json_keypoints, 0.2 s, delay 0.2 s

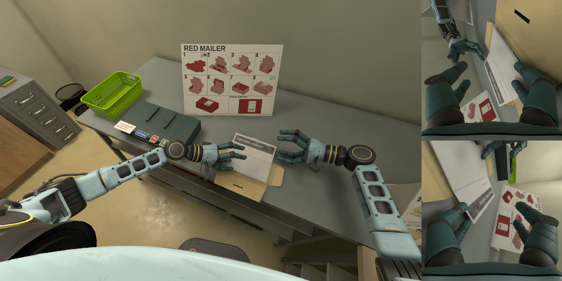R 514 -186 873, 27 91 -32, 24 26 94, 79, tips 18 -48 131, 19 48 131, -19 48 131, -19 -48 131. L 436 -19 858, 23 -90 -37, -7 37 -93, 76, tips 18 45 131, 19 -48 131, -19 -48 131, -19 46 131. Base. Head 10 54. Camera 124 13 1396, 57 10 -81, 18 -98 0
{"right": {"points": [481.2, -294.8, 911.7, 502.1, -198.8, 826.7, 526.0, -173.2, 919.8], "thumb": [18.5, -47.8, 131.1], "index": [18.6, 47.9, 131.0], "middle": [-18.6, 48.1, 131.2], "ring": [-18.6, -48.2, 131.0]}, "left": {"points": [408.3, 88.2, 902.6, 433.0, -1.7, 813.0, 439.3, -37.3, 902.2], "thumb": [18.4, 44.6, 131.5], "index": [18.6, -47.8, 131.0], "middle": [-18.6, -47.9, 131.0], "ring": [-18.6, 45.7, 130.9]}, "base": [0.0, 0.0, 0.000], "head": [0.181, 0.949]}

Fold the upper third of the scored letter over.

{"right": {"points": [516.3, -284.2, 903.1, 522.1, -185.5, 818.8, 569.4, -165.7, 904.2], "thumb": [18.4, -48.2, 131.3], "index": [18.6, 48.0, 131.0], "middle": [-18.6, 47.7, 131.0], "ring": [-18.6, -48.3, 131.0]}, "left": {"points": [408.2, 87.7, 901.0, 432.5, -0.9, 808.1, 439.4, -39.1, 903.9], "thumb": [18.4, 52.0, 130.3], "index": [18.6, -48.0, 131.2], "middle": [-18.6, -48.3, 130.9], "ring": [-18.6, 50.8, 131.0]}, "base": [0.1, 0.0, 0.000]}
